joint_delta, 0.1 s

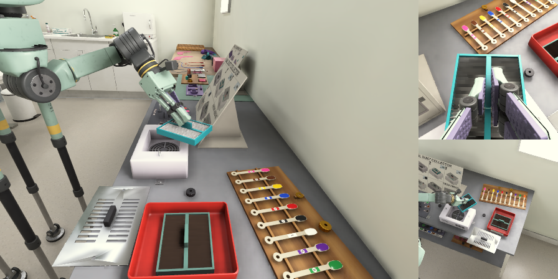R joints -69 98 70 133 103 68 -49, 715 -53 166, 65 -25 -72, -36 -93 0, 7. Torso joints 597. Base. Camera 828 -601 415, -5 86 -50, 99 9 5

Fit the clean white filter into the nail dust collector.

R465466488499439471635493 B500500500
